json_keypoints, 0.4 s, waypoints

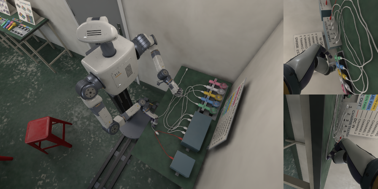R 359 -25 12, 52 -64 -57, 80 60 5, 0, tips 9 55 118, 19 36 119, 6 46 64, -10 43 56, -22 42 51. L 381 315 139, 60 54 -59, -68 73 -2, 16, tips 16 -25 124, 15 -68 125, 7 -44 74, -10 -40 66, -22 -40 59. Base. Camera 647 -280 1214, -41 30 -86, 73 68 -11
{"right": {"points": [296.6, 51.7, 80.1, 350.8, -30.7, 11.1, 366.7, -18.7, 12.1], "thumb": [8.7, 54.8, 118.5], "index": [19.4, 36.1, 119.4], "middle": [6.5, 46.2, 63.7], "ring": [-10.3, 43.2, 56.1], "little": [-22.0, 41.8, 50.8]}, "left": {"points": [308.6, 250.4, 209.8, 368.9, 328.0, 138.6, 393.1, 301.8, 139.5], "thumb": [15.5, -25.2, 123.9], "index": [15.4, -68.0, 125.1], "middle": [6.6, -43.7, 74.4], "ring": [-9.9, -40.2, 65.8], "little": [-21.5, -39.6, 59.3]}, "base": [0.0, 0.0, 0.000]}

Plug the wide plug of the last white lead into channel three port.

{"right": {"points": [282.1, 52.0, 78.4, 341.5, -26.6, 9.1, 356.5, -13.5, 10.1], "thumb": [18.3, 73.7, 108.5], "index": [24.0, 17.3, 106.0], "middle": [6.7, 45.1, 63.1], "ring": [-10.8, 42.7, 55.6], "little": [-21.2, 40.8, 51.9]}, "left": {"points": [304.3, 220.6, 228.3, 336.8, 310.8, 153.9, 367.7, 292.9, 154.3], "thumb": [15.3, -24.7, 123.9], "index": [15.2, -68.0, 125.1], "middle": [6.5, -43.0, 73.9], "ring": [-10.0, -41.8, 64.5], "little": [-21.3, -39.5, 59.0]}, "base": [0.3, -0.9, 0.000]}
